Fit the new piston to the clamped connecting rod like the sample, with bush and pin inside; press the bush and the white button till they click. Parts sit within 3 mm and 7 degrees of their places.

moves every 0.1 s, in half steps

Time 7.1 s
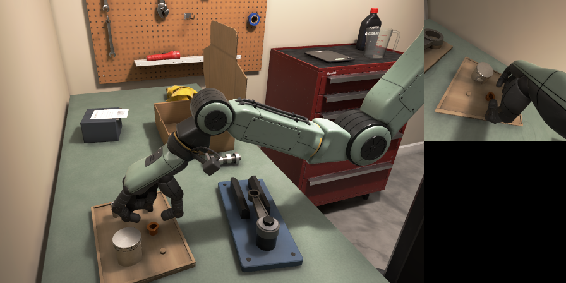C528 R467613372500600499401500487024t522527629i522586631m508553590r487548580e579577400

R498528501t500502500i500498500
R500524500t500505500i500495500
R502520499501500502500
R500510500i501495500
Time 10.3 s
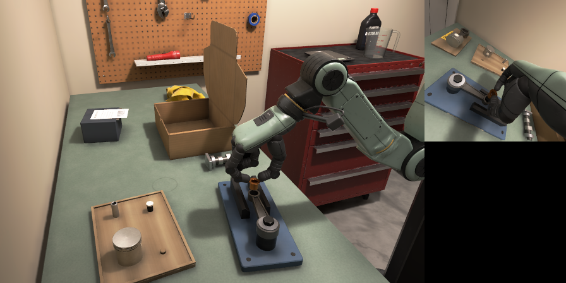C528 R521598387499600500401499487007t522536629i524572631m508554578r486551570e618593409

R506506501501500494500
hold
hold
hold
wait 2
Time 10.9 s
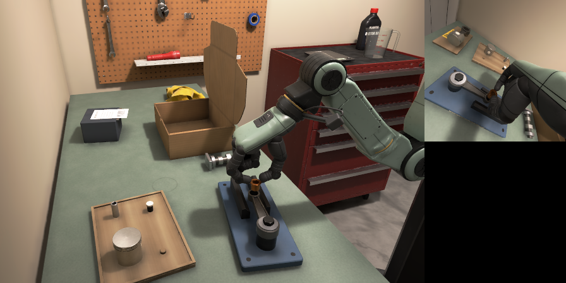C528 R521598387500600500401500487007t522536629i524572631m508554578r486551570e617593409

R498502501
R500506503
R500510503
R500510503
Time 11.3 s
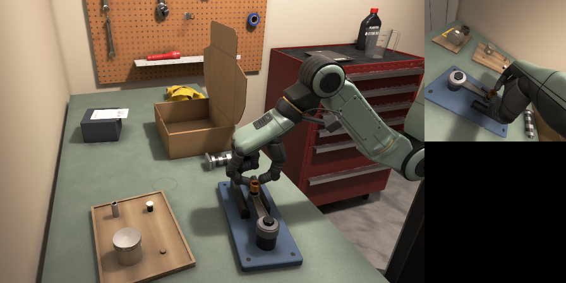C528 R521600388500600500401500487007t522536629i524572631m508554578r486551570e618593409

R498510504
R498510501
R500510500
R500510500
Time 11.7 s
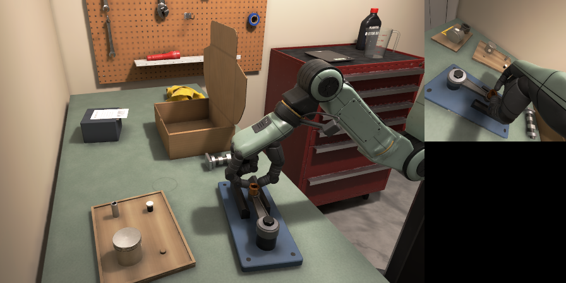C528 R521602388500600500401500487007t522536629i524572630m508554578r486551570e619594410

R501510502
R500500500
hold
hold
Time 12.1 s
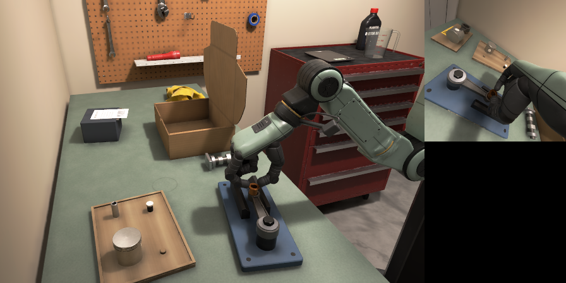C528 R521602388500600500401500487007t522536629i524572630m508554578r486551570e619594410

hold
Rt501504498i500497499
hold
hold
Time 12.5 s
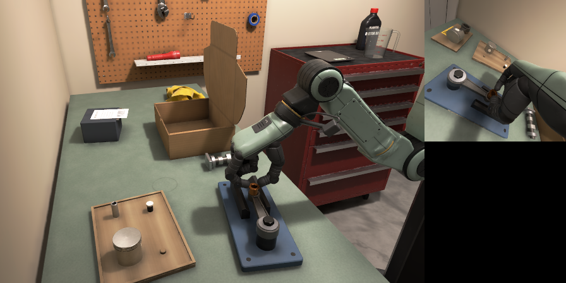C528 R521602388500600500401500487007t522536629i524572630m508554578r486551570e619594410

R501504502
R501510502
R501514502
R500500500
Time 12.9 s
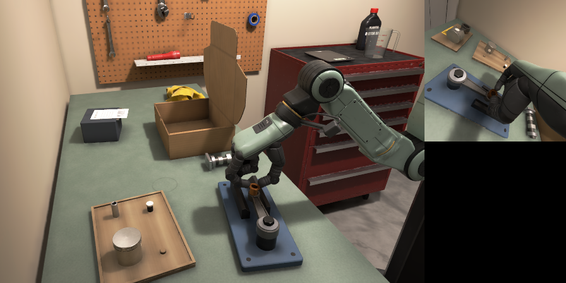C528 R521602388500600500401500487007t523536629i524572629m508554578r486551570e620594410

hold
hold
hold
hold
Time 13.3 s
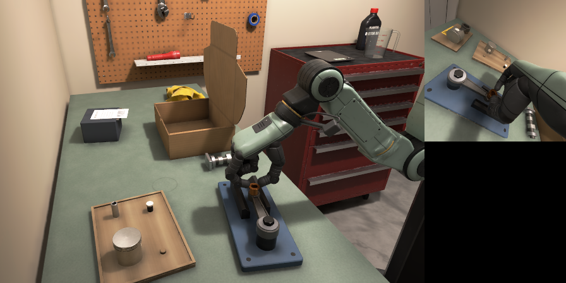C528 R521602388500600500401500487007t523537629i524572630m508554578r486551570e620594410

hold
hold
R500506500
R500510500
R500500500
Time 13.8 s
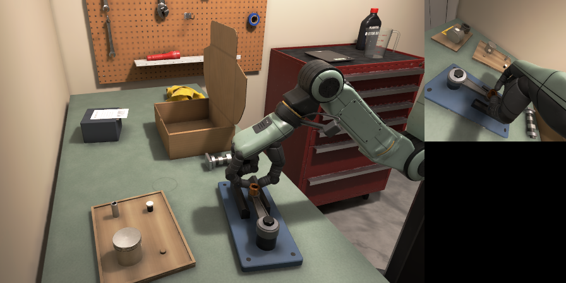C528 R521602388500600500401500487007t523536629i524572630m508554578r486551570e620594410

hold
hold
hold
hold
hold
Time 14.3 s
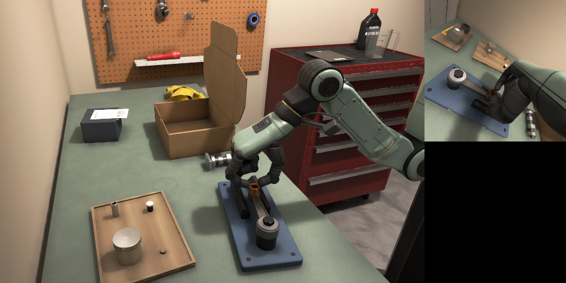C528 R521602388500600500401500487007t523537629i524572631m508554578r486551570e620594410

hold
hold
R500502500
hold
R498504501
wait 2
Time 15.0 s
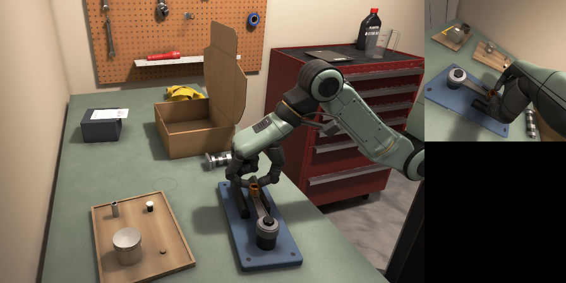C528 R521602388500600500401500487007t523537629i524572630m508554578r486551570e620594410

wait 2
R500504500
hold
R499502498
R499500498
